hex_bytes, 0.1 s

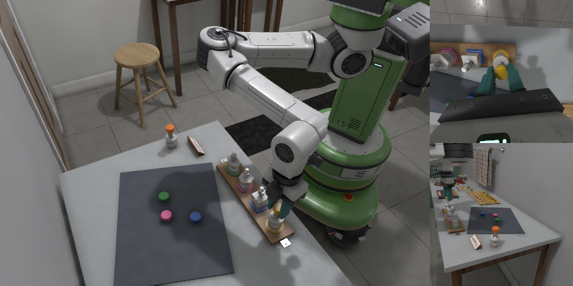R 166 705 485, 0 100 -1, 65 0 -76, 29. Base. Camera 802, 0 70 71, 100 -1 0

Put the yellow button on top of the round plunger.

7F57FC823800800800CE9800800800
